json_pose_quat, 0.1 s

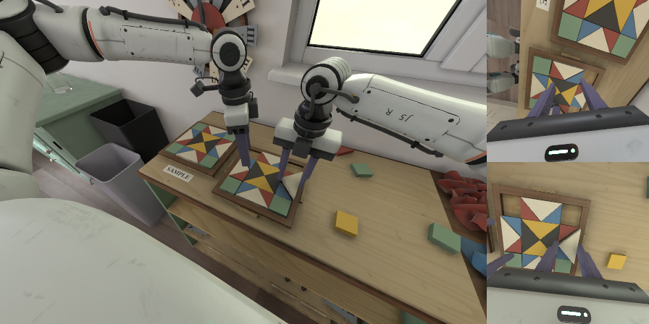R 452 44 66, 0 0 -100, 0 -100 0, 48. L 458 187 99, 6 -12 -99, 91 42 1, 63. Base. Head 27 46. Camera 142 36 427, 62 31 -72, 45 -89 0
{"right": {"position": [0.452, 0.044, 0.066], "rotation": [0.002, 1.000, 0.002, -0.001], "gripper": 0.048}, "left": {"position": [0.458, 0.187, 0.099], "rotation": [0.060, 0.535, 0.842, -0.035], "gripper": 0.063}, "base": [0.000, 0.000, 0.000], "head": [0.469, 0.808]}

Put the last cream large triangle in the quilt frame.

{"right": {"position": [0.452, 0.042, 0.063], "rotation": [0.002, 1.000, 0.003, -0.001], "gripper": 0.043}, "head": [0.471, 0.806]}
